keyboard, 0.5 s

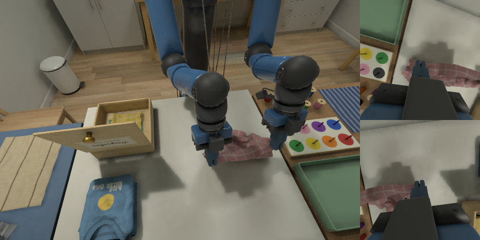R 74 467 189, 8 94 -34, -97 0 -22, 2. L 277 467 236, 8 94 -33, -97 0 -23, 2. Base. Camera 609, -3 81 58, 100 4 0

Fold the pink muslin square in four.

R> r47 z3 L> d1 r47
